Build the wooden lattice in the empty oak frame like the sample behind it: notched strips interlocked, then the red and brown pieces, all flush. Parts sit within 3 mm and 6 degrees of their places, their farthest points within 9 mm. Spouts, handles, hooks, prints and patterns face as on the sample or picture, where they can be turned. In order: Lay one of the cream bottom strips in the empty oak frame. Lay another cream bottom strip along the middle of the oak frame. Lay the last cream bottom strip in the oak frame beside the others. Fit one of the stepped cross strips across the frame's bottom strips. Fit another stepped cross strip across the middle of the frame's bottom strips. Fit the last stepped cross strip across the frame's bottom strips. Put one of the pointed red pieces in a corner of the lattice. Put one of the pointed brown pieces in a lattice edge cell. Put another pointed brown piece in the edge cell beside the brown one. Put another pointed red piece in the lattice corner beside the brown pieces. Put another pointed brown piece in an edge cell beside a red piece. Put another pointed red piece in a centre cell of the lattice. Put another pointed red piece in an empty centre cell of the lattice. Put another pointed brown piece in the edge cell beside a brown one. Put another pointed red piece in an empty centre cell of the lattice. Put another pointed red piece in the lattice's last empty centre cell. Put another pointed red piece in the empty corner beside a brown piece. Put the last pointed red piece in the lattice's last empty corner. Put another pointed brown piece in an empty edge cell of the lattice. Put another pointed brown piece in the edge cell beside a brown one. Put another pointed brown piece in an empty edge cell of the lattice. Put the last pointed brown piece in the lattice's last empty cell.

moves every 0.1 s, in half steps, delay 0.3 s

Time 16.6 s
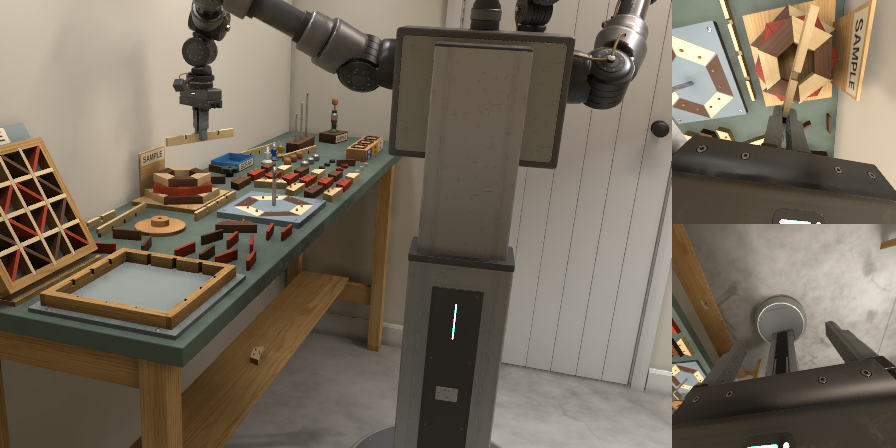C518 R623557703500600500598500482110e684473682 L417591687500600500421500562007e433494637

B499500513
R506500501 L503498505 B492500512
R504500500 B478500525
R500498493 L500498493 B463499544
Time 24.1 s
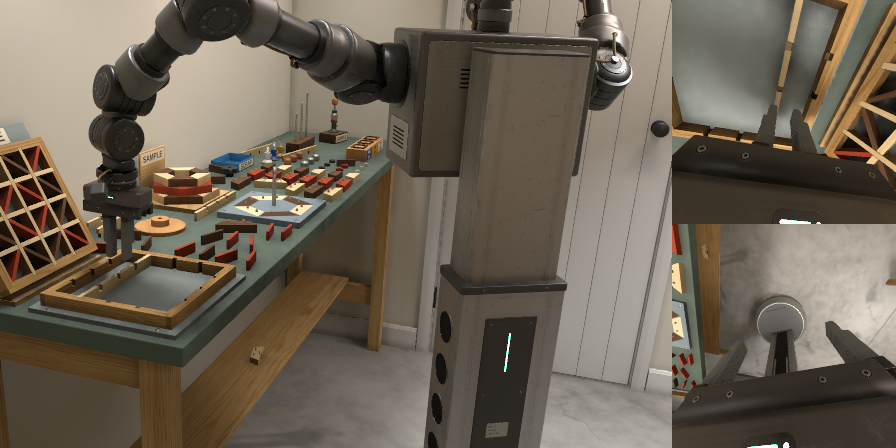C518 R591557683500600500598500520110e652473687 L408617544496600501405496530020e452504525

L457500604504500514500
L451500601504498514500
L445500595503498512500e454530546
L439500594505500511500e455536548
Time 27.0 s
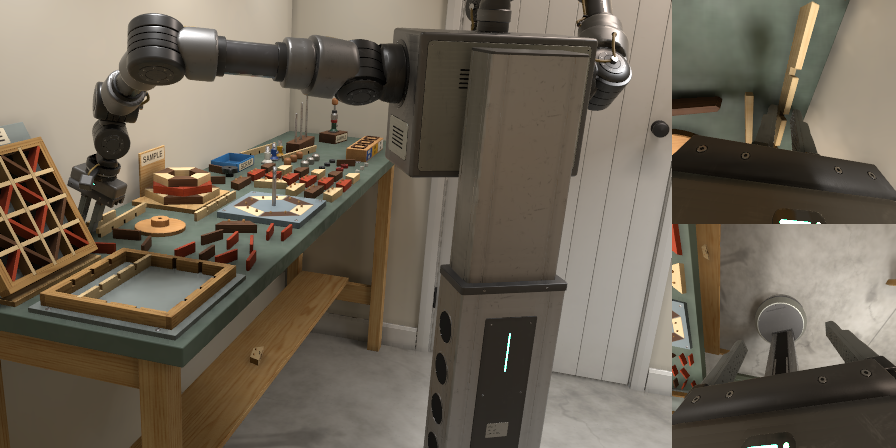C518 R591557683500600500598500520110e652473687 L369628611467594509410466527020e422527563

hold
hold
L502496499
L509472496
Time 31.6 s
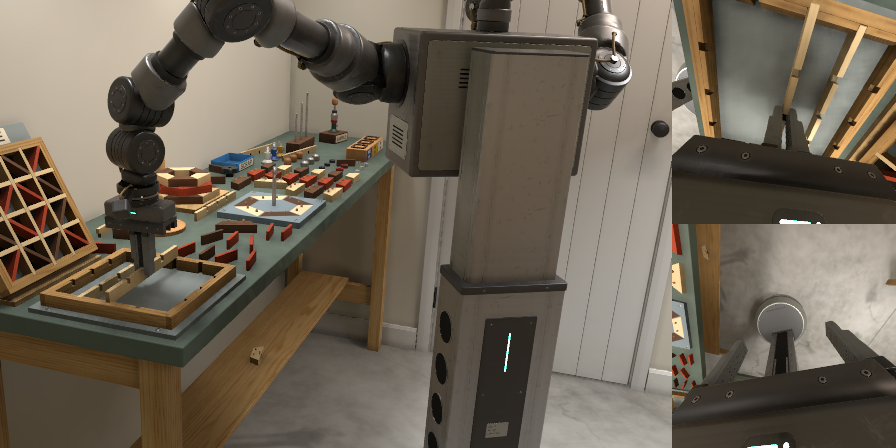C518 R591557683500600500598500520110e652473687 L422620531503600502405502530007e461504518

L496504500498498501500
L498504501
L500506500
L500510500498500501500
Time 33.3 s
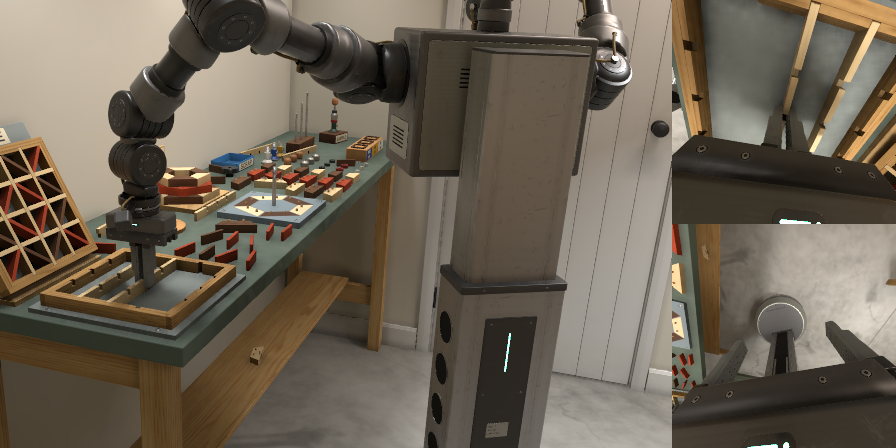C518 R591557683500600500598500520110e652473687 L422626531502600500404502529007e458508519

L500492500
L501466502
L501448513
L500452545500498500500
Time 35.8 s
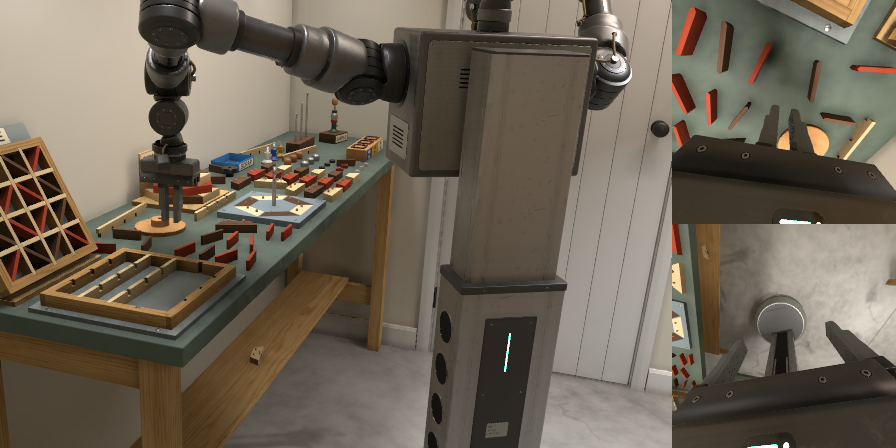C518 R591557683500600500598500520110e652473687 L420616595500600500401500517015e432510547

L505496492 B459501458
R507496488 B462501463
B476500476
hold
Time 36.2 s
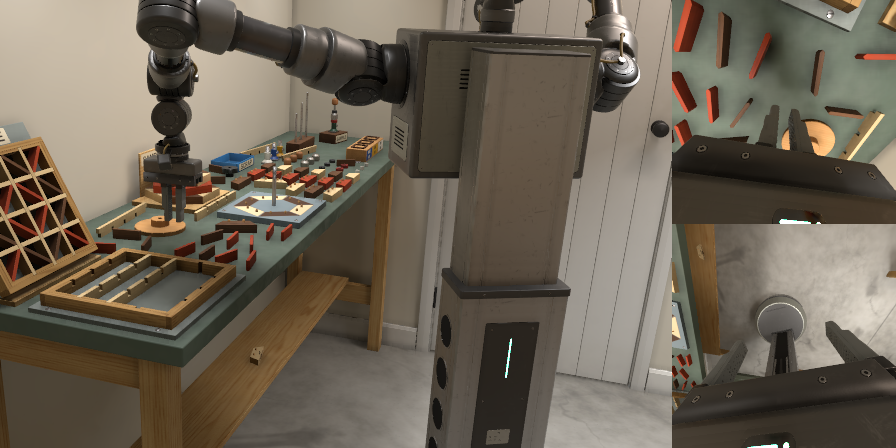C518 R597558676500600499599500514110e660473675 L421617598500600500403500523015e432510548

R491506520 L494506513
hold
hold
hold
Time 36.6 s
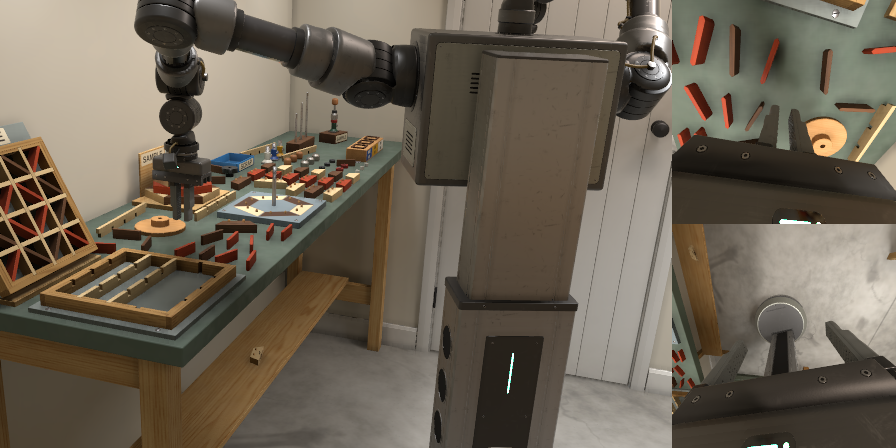C518 R607557660500600501600500507110e668473658 L425616596500600501405499530015e431510549

hold
hold
hold
hold
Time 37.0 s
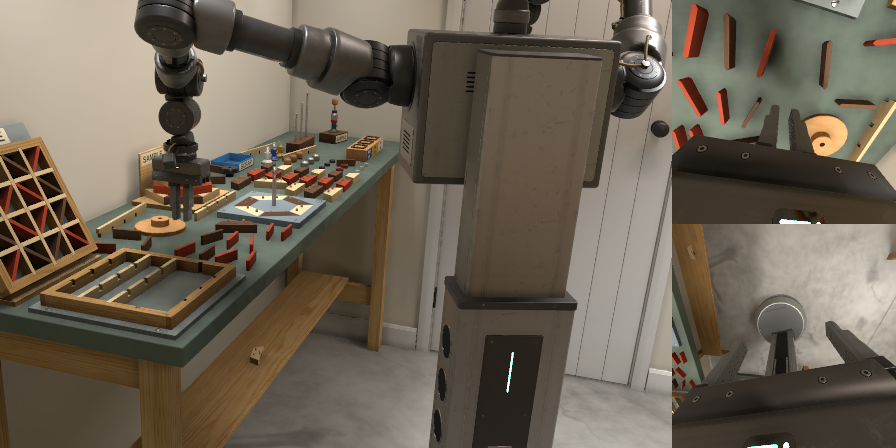C518 R606557662500600500600500507110e668473658 L425616598500600500405500530015e431510549

hold
hold
L504484524
L505468556
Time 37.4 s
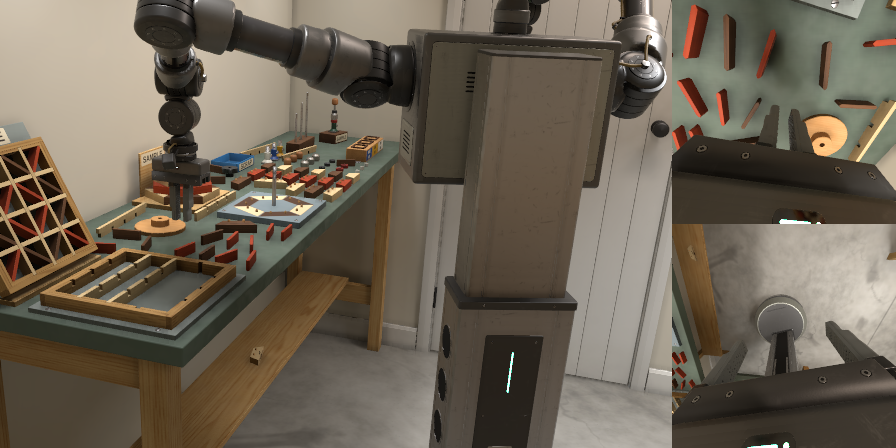C518 R606558663500600500600500507110e668473658 L424617599500600500405500530015e431510549

L509456584
L510450593
L512446597e478518569
L512446597e481510577
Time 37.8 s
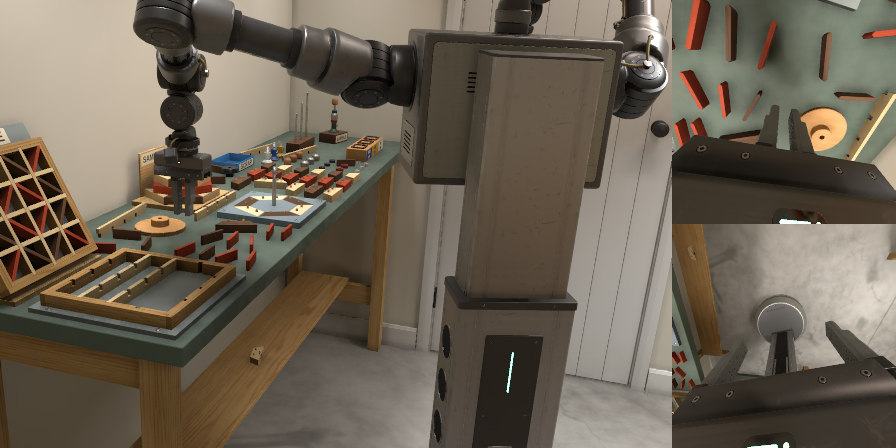C518 R606557662500600500600500507110e668473658 L425613603500600500405500530015e430511552

L513454590e484512579
L510462586e486522574
L509470577e490520569
L509478566e496504560
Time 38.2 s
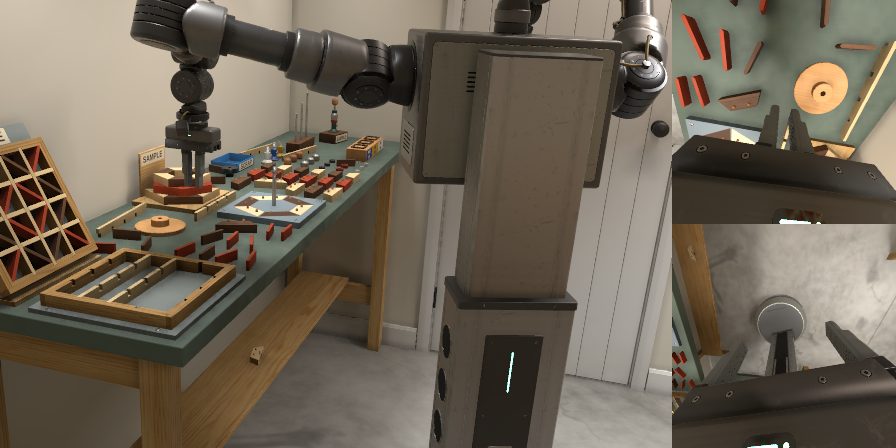C518 R606557662500600500600500507110e668473658 L427603622500600500405500530015e425514565

L506482558e503478553
L507482555e511454555
L509488566e523430569
L510502582e534420590
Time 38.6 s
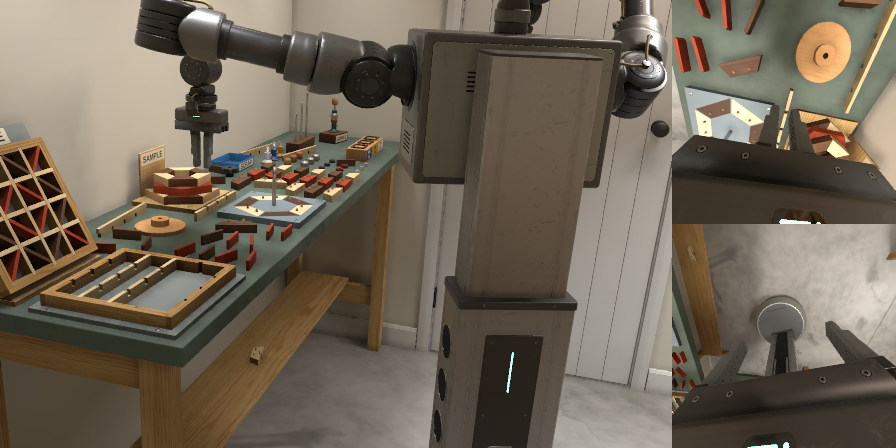C518 R606557662500600500600500507110e668473658 L429596638500600500405500530015e423517579

L511526583e534446597
L509564561e518496579
L503594531e501534554
L499600510
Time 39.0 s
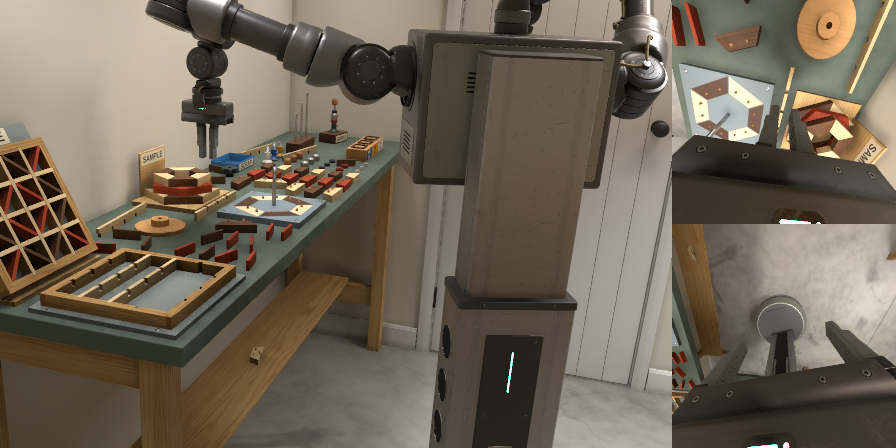C518 R606557662500600500600500507110e668473658 L430595651500600500405500530015e427504594

L496586500
L498560497
L502534499
L503514501
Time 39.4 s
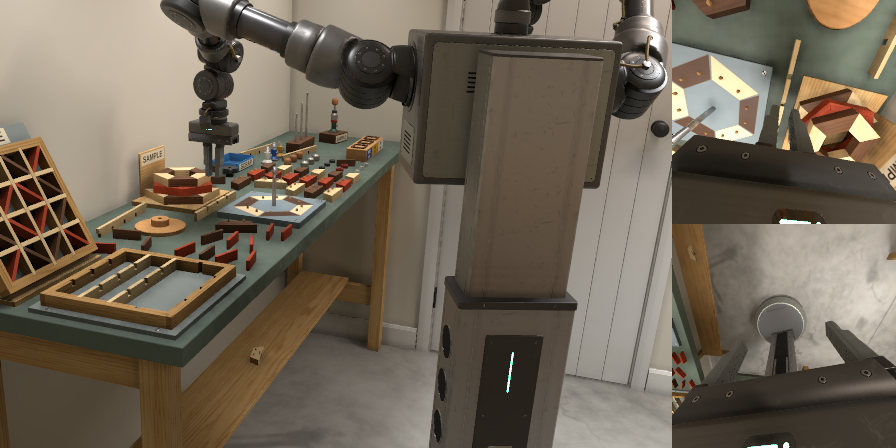C518 R606557662500600500600500507110e668473658 L432610660500600499405500530015e430507608

hold
hold
hold
hold
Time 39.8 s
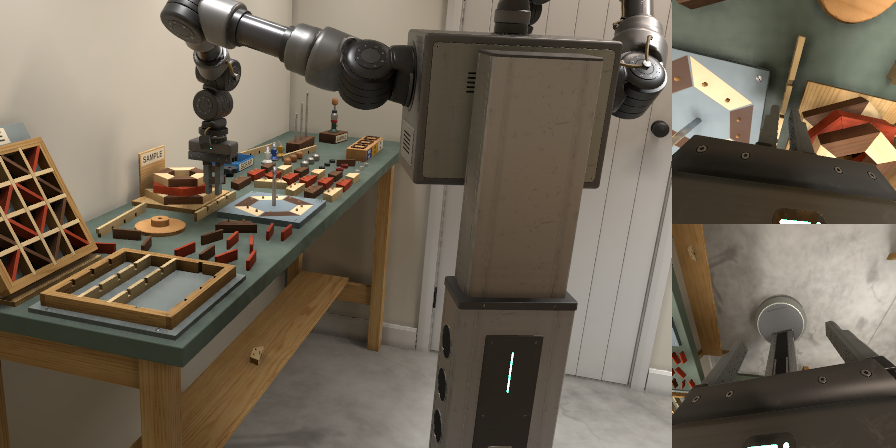C518 R606557662500600500600500507110e668473658 L431619660500600500405500530015e429511611

L500500500
hold
hold
L500508500
L500518500
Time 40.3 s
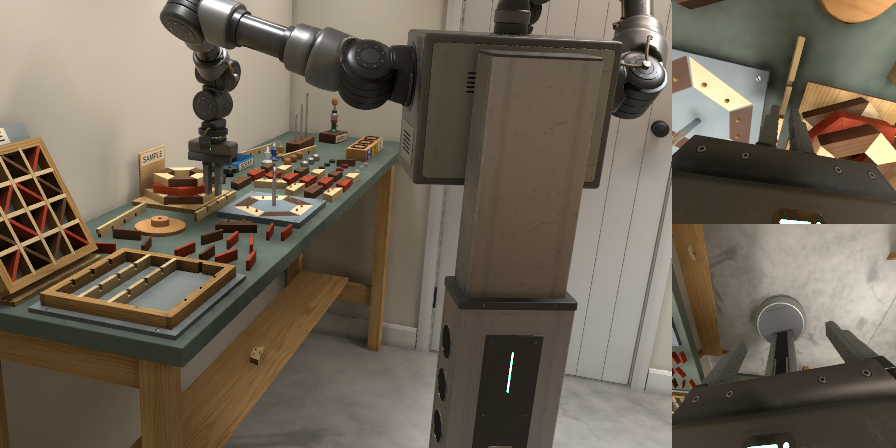C518 R606557662500600500600500507110e668473658 L431619660500600500405500530015e429511611

L500532500
L499540498
L497536499
L498526501
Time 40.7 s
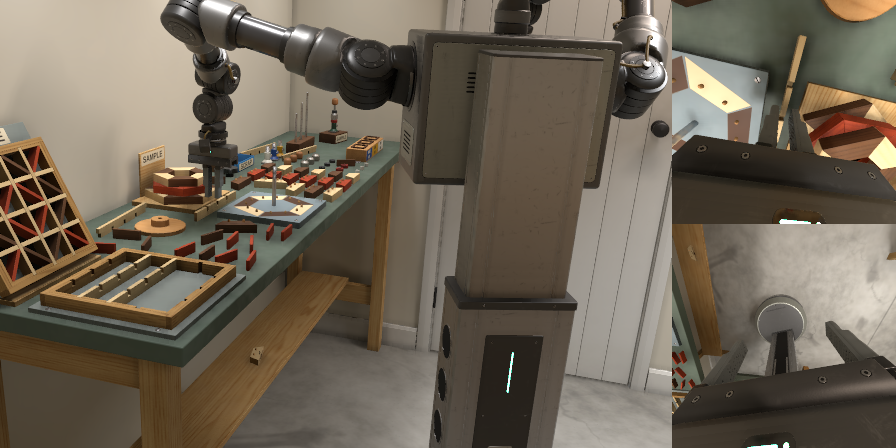C518 R606557662500600500600500507110e668473658 L431622660500600500405500530015e429512611

L500512500
hold
hold
L502500499500500500485
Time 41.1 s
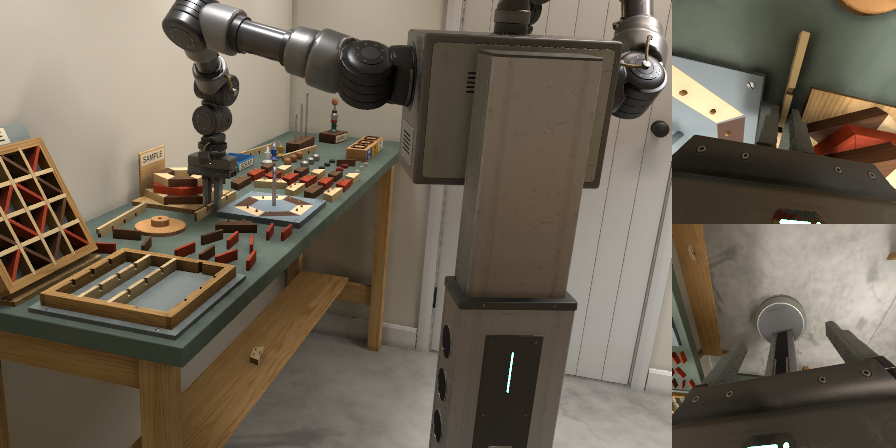C518 R606557662500600500600500507110e668473658 L431629660500600500405500530015e429516614

L500500500
hold
hold
hold
hold
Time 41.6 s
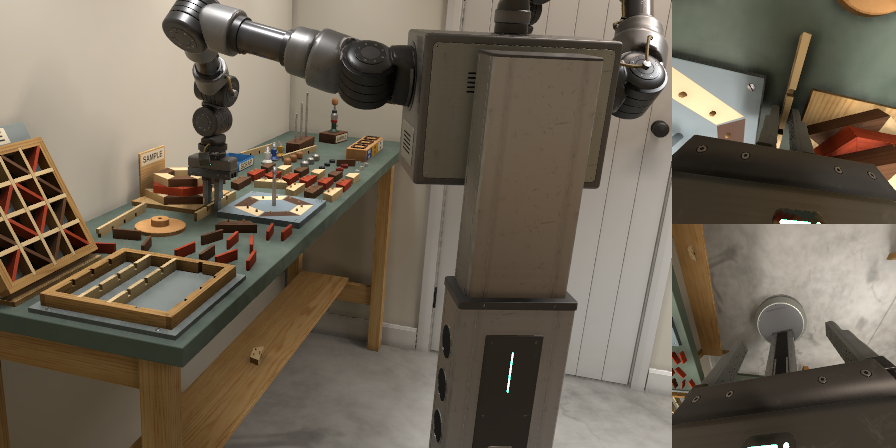C518 R606557662500600500600500507110e668473658 L431629659500600500405500530014e429516614

L502494499
L500468500
L500436500
L502408499
L502392499
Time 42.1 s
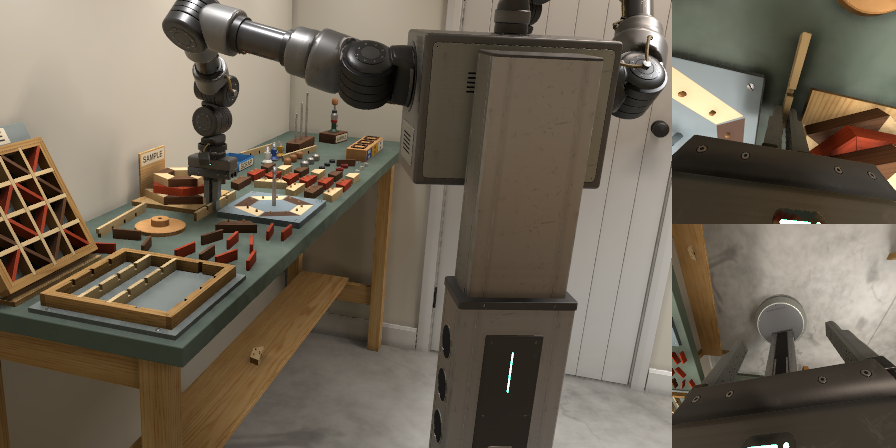C518 R606557662500600500600500507110e668473658 L431628659500600500405500530007e429516614

L502386499
L500390493
L500410467
L499434436
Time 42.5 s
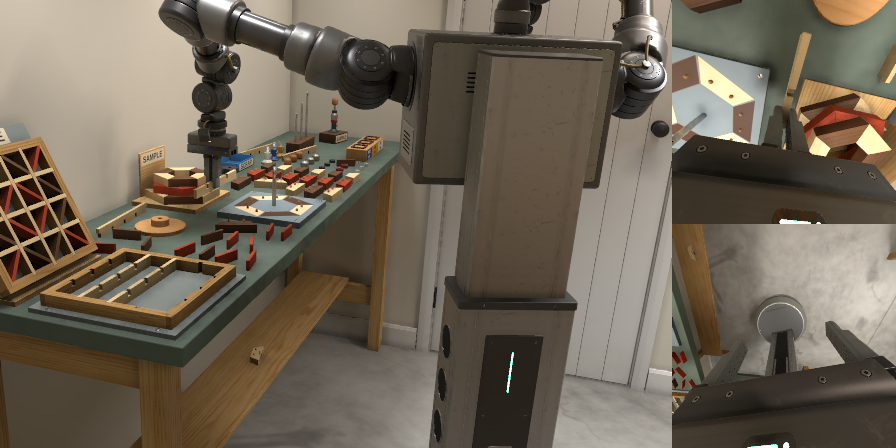C518 R606557662500600500600500507110e668473658 L431612660500600501405500530007e429508607

L499466406e488490401
L499492391500500500500e499480398
L501508383e505478397
L503514384e511480400
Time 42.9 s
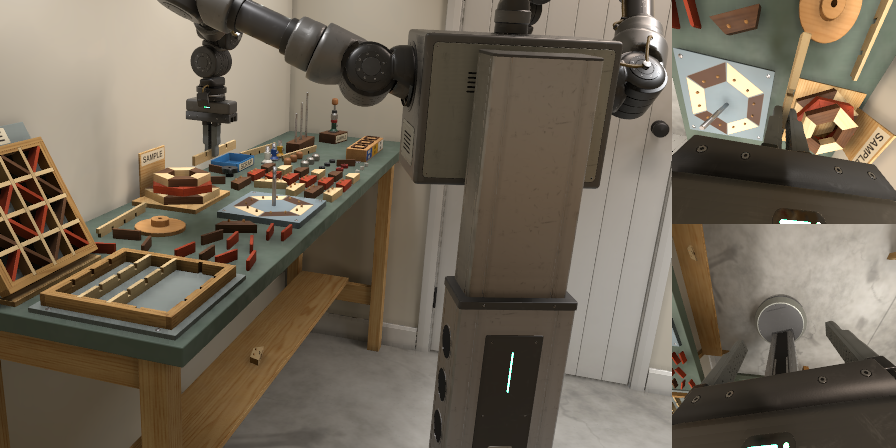C518 R606558663500600500600500507110e668473658 L431593654500600500405500530007e429501596

L504516388e518476405
L503518386499498498500e526472407
L500520386e532470413
L500522386
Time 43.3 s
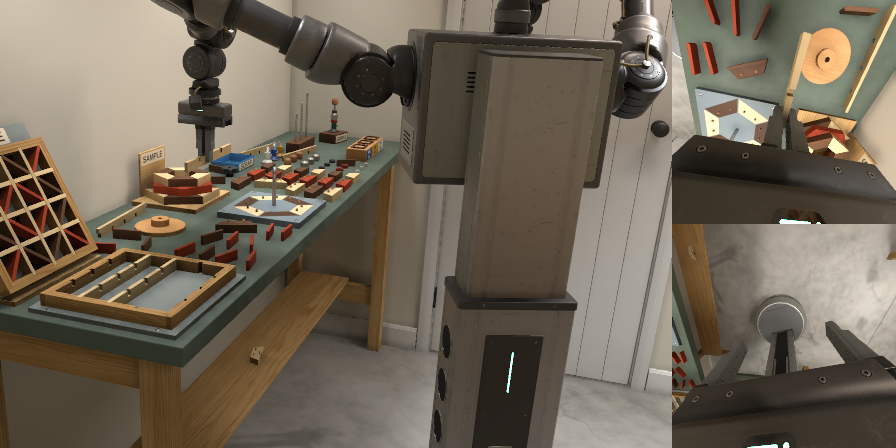C518 R606557662500600500600500507110e668473658 L431593631500600501405499530007e430497575

L500522386500500500500
L502520389
L503520386
L501520387500500500500
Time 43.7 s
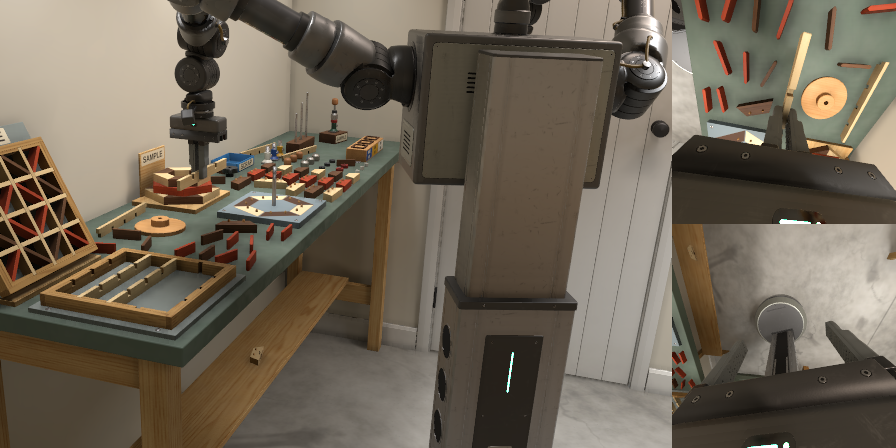C518 R606557662500600500600500507110e668473658 L432597608500600501404500529007e436492557

L501522387
L501522387
L501520387500500500500
L501520387
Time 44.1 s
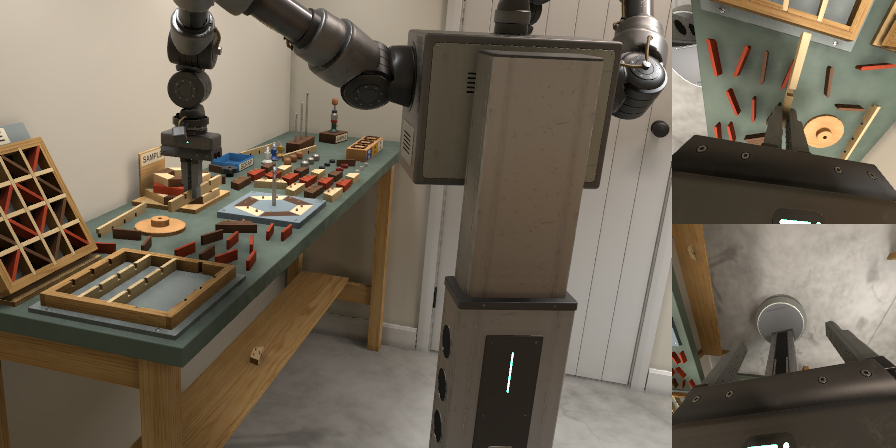C518 R606557662500600500600500507110e668473658 L432602585500600502404500530007e444489541

L501520387
L502522389500500500500e544502450
L502522389e531488478
L502520392e516478502
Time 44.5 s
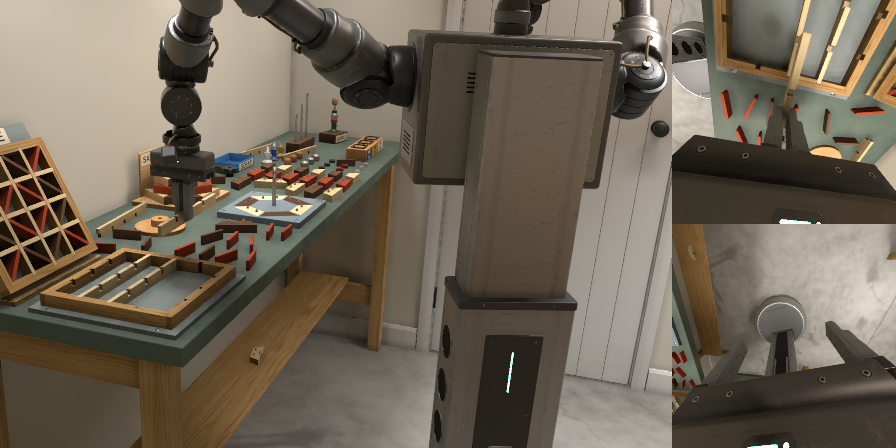C518 R606557662500600500600500507110e668473658 L432606563500600502404500530007e455489527

L500518400500500500500e504480514
L499518410e494490513
L501522428e486504511
L500528445e481514507
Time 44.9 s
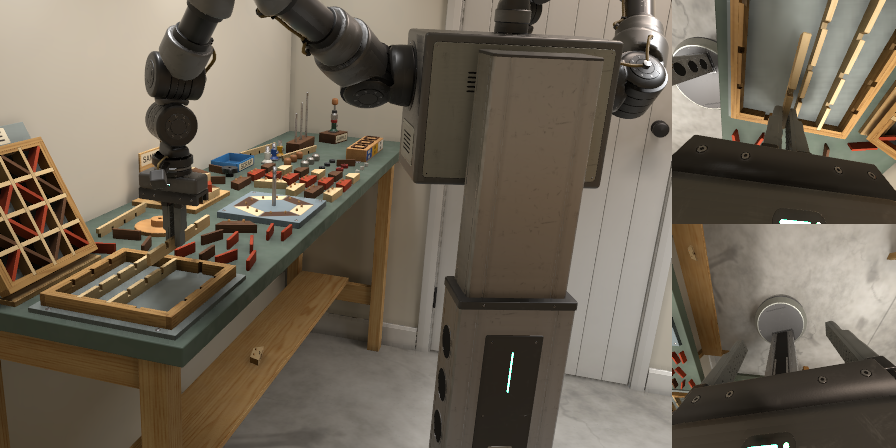C518 R606557662500600500600500507110e668473658 L433611540501600503404500530007e461488521

L499530469e481522500
L500526486
L500516496
L500508500
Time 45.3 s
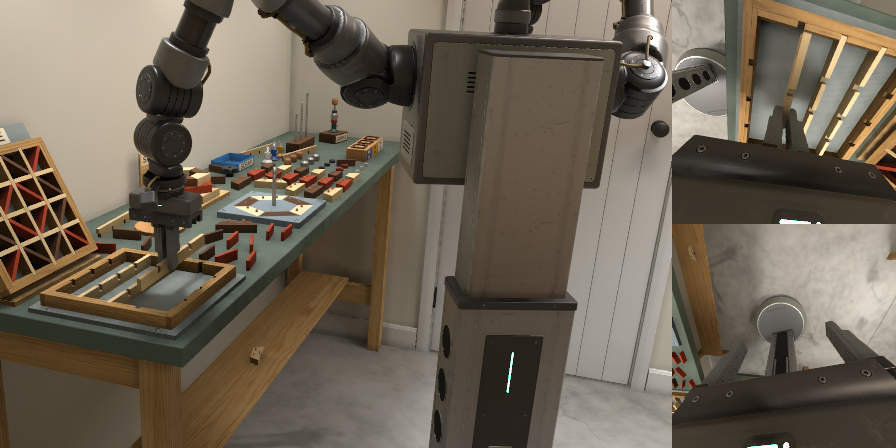C518 R606557662500600500600500507110e668473658 L433616525501600503405500530007e459488523

hold
hold
hold
L500502500
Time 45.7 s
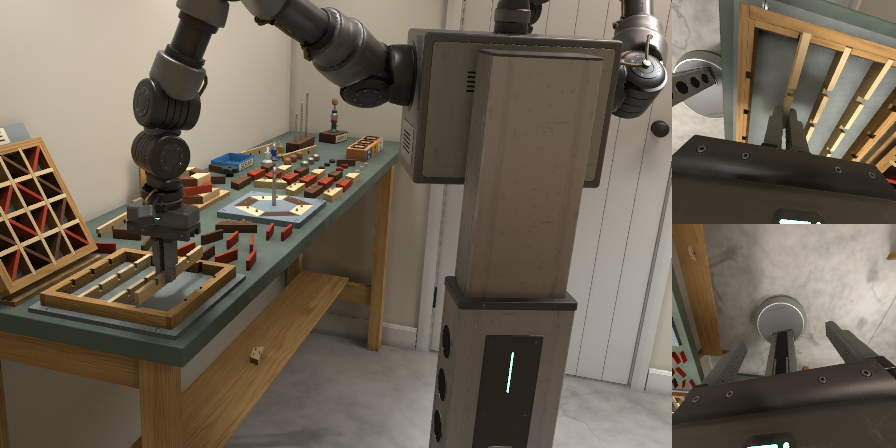C518 R606557662500600500600500507110e668473658 L433619523501600503404500530007e457491522

L502506499
L502508499
L503506498
L504504500
L503504498498500501500
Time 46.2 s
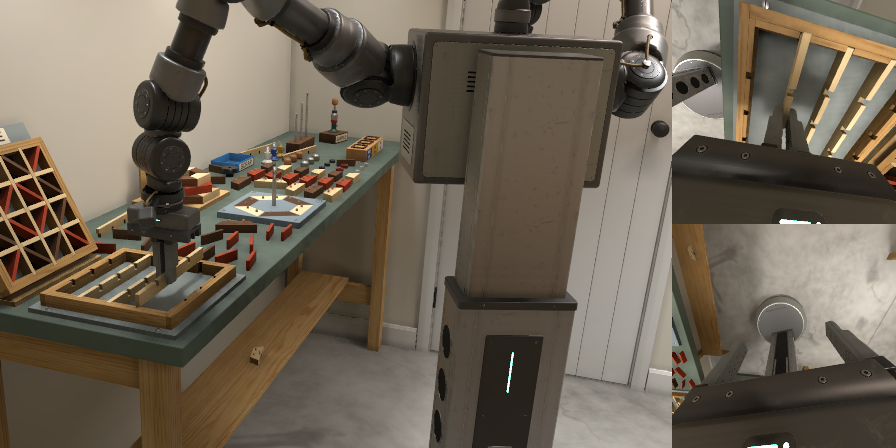C518 R606557662500600500600500507110e668473658 L433620523501600503404500530007e457491522

L502504499497500499500
L501504497497500499500
L498504497
L496504498498496501500
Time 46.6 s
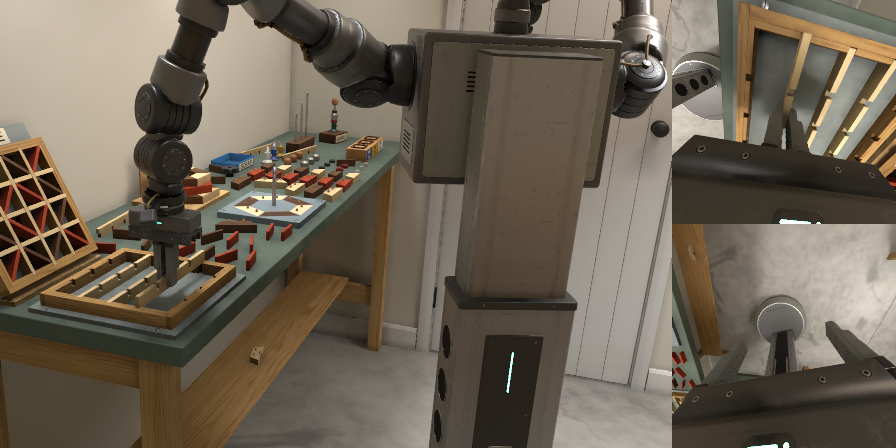C518 R606557662500600500600500507110e668473658 L433621522500600502405499530007e457492522

hold
L498504501
L500508500498500501500
L503510501498502501500
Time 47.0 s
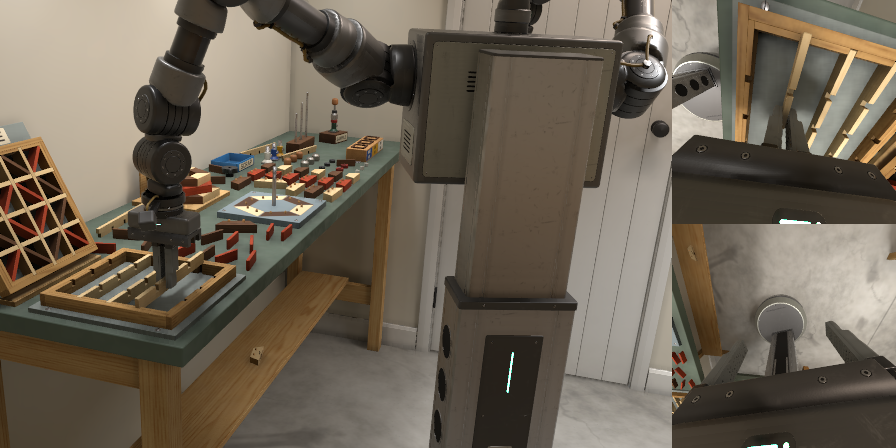C518 R606557662500600500600500507110e668473658 L433622522500600502404500529007e456493522

L503512501
L503512501
L502512499
L502512499
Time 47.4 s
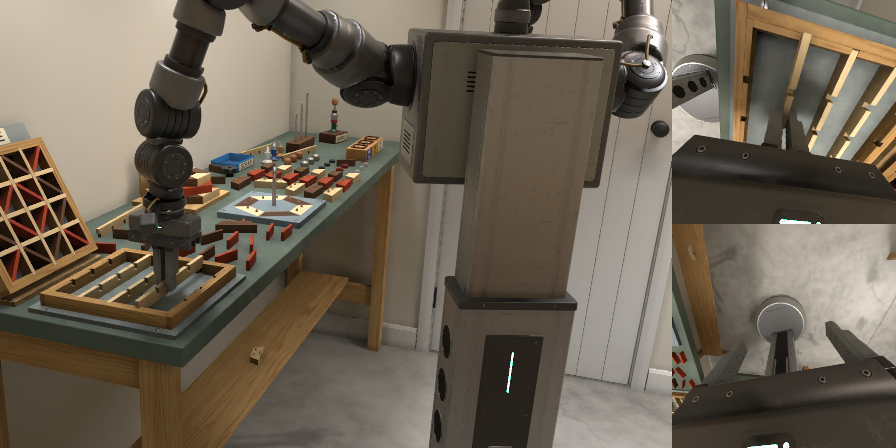C518 R606557662500600500600500507110e668473658 L433623522499600500404499530007e455494522

L502510499
hold
hold
L503500501500500500513
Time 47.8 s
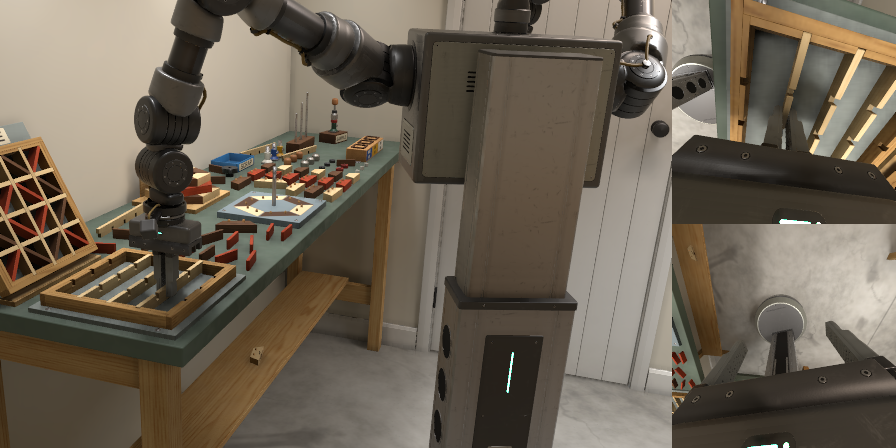C518 R606557662500600500600500507110e668473658 L433626522499600500405499530007e454496521

hold
hold
L500500500
L498498501
L498476501
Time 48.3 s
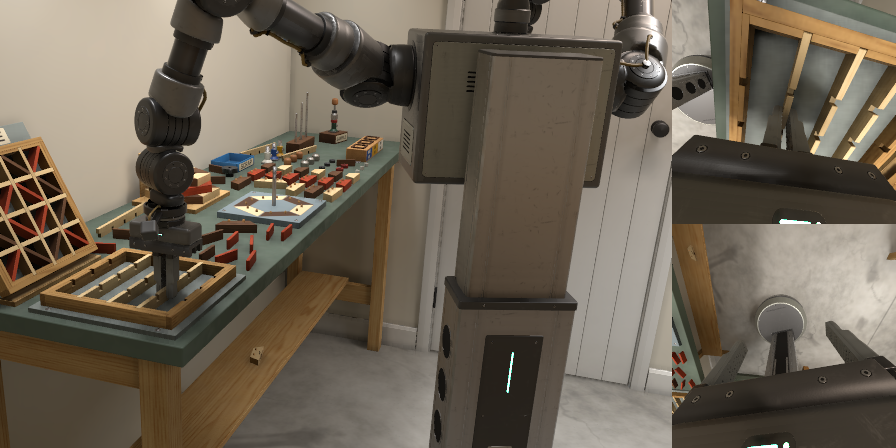C518 R606557662500600500600500507110e668473658 L433626522499600500405499530015e454497521

L497448507
L484444534
L468460568500498500500
L455482593
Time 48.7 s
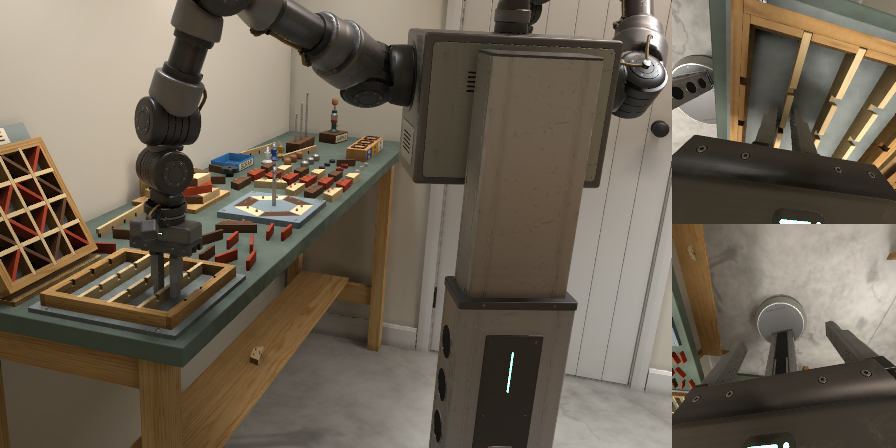C518 R606557662500600500600500507110e668473658 L433625522499600500405499530020e455495522

L450496599502498499500
L446502601502498499500
L450500599500496500500
L451498601
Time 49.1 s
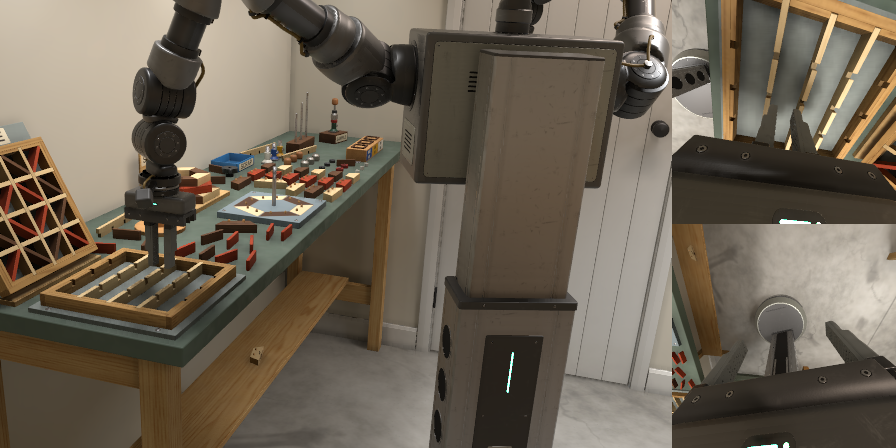C518 R607557662500600500600500507110e668473658 L428616534499600500404500529020e452488530

L454498601
L451500601500498500500
L449502602
L449502602500498500500
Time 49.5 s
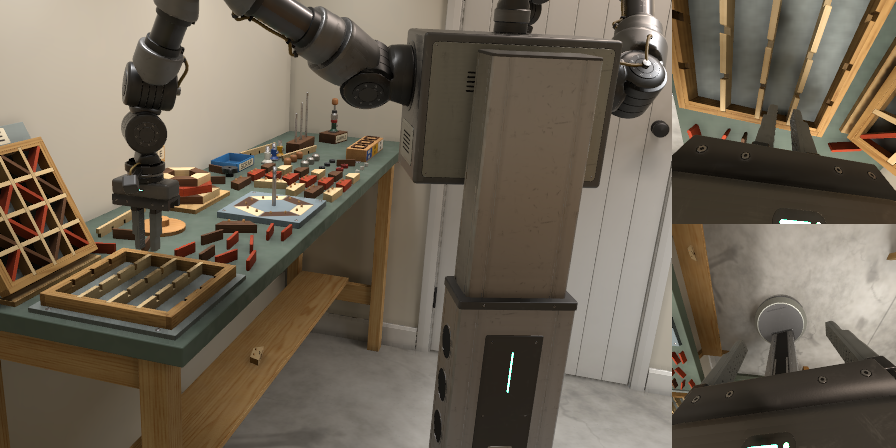C518 R606557662500600500600500507110e668473658 L417616554500600500404500527020e443490541

L450500599501496502500
L451498601
L452498600
L452500600500498500500
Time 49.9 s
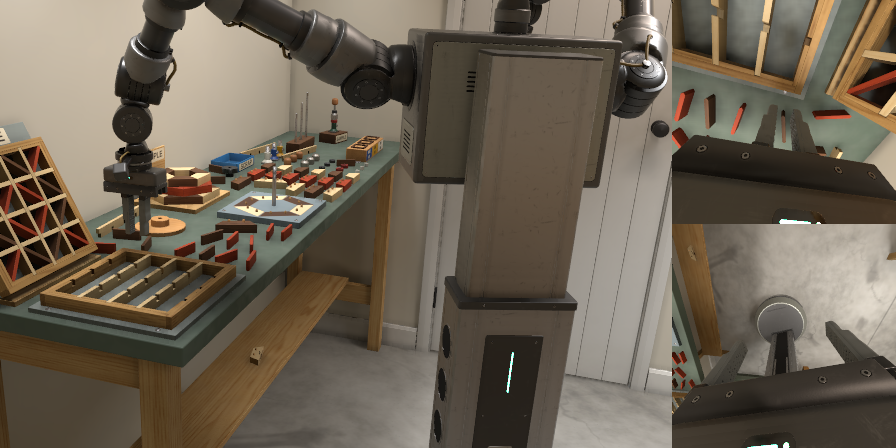C518 R606557662500600500600500507110e668473658 L407617575500600499403501526020e435495553

L450500599
L449500602500498500500
L451500598501498502500
L459508588501498502500
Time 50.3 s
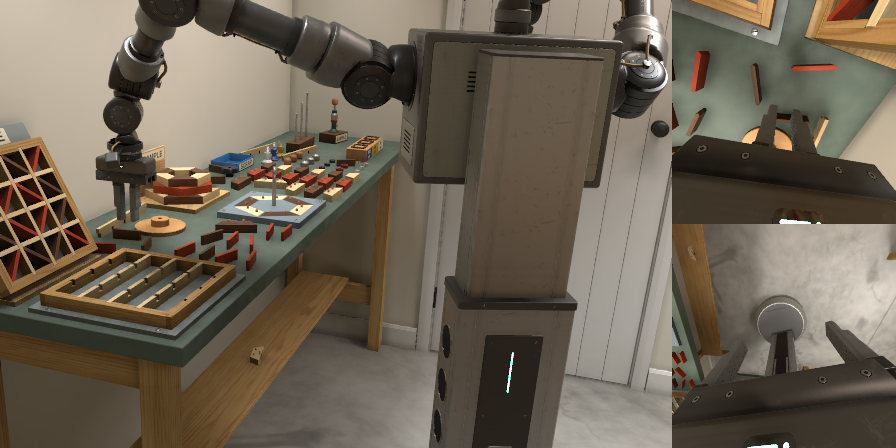C518 R606557662500600500600500507110e668473658 L397616595500600500403500524020e429502564

L464516573501498502500
L478522547
L489524524
L497518509
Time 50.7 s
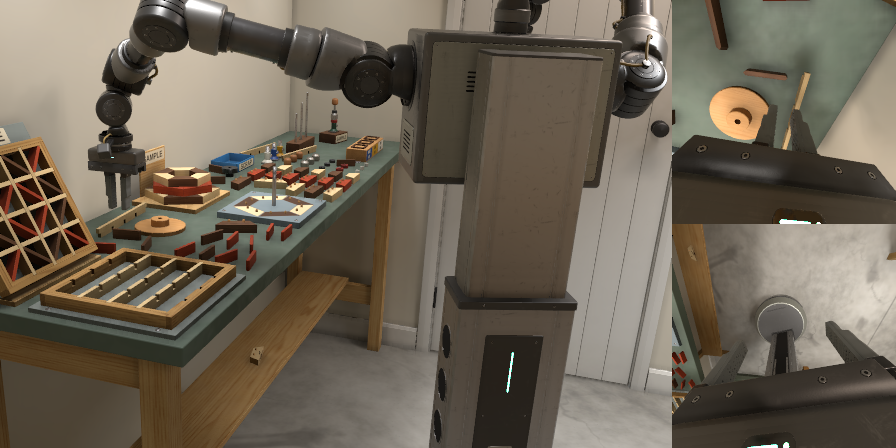C518 R606557662500600500600500507110e668473658 L387617615500600500403500522020e424515576

hold
L501500502500500500500
hold
hold
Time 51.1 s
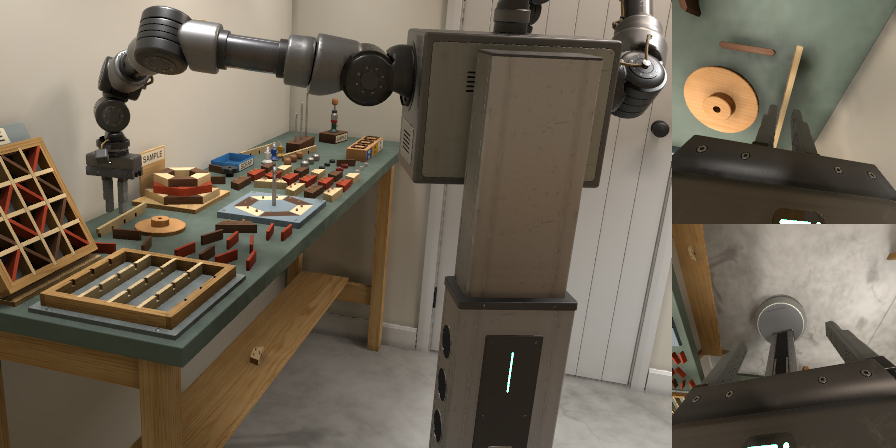C518 R606557662500600500600500507110e668473658 L383622621500600500402500522020e422525581

hold
hold
L500504500
L500512500
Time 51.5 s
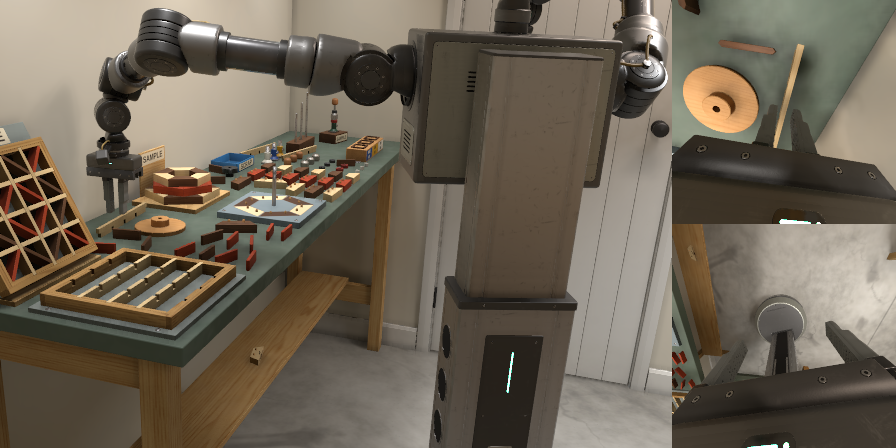C518 R606557662500600500600500507110e668473658 L384622622500600500402500522020e422525581

L499524498
L499532498
L500530500
L500520500
